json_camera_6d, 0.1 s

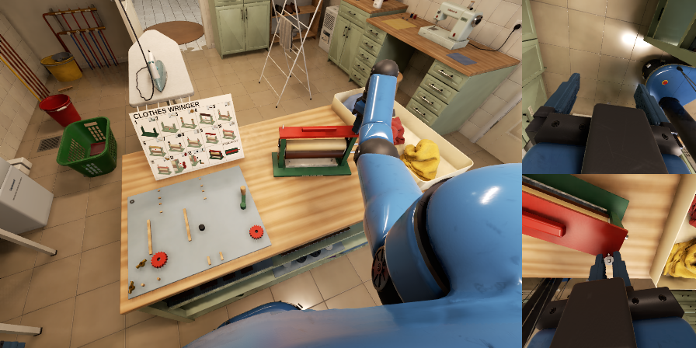R 382 -179 852, -1 61 79, 85 -42 33, 16. L -729 505 598, 0 61 79, 94 -28 21, 94. Base. Head -21 52. Camera 1624, 0 -61 -79
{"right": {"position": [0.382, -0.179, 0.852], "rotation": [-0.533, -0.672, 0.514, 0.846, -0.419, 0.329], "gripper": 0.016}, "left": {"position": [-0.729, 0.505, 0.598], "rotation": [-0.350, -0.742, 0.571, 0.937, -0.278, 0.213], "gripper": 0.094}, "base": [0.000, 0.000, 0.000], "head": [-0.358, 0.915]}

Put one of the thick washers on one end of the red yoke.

{"right": {"position": [0.383, -0.179, 0.853], "rotation": [-0.532, -0.674, 0.513, 0.847, -0.422, 0.323], "gripper": 0.009}, "left": {"position": [-0.729, 0.505, 0.598], "rotation": [-0.350, -0.742, 0.571, 0.937, -0.277, 0.214], "gripper": 0.094}, "base": [0.000, 0.000, 0.000], "head": [-0.360, 0.915]}
